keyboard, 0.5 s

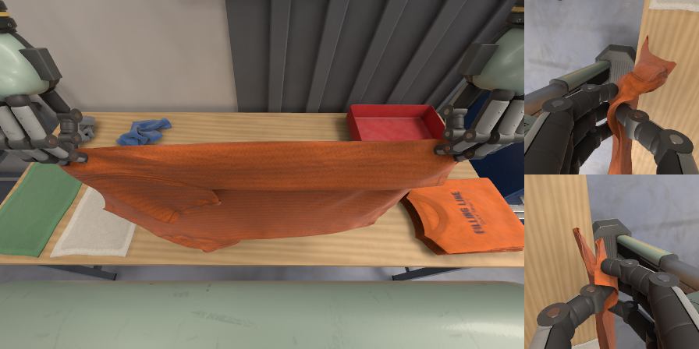R 291 244 206, 0 95 -31, 1 -31 -95, 1, tips 0 -7 145, 23 -1 144, 0 12 148, -23 -1 144. L -289 244 194, 0 94 -33, 0 33 94, 2, tips 0 13 145, 23 -3 146, 0 -7 148, -23 0 147. Base. Head 0 57. Camera 1580, 0 84 54, 100 0 0

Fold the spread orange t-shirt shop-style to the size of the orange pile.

R> s1 x1 L> s1 x2
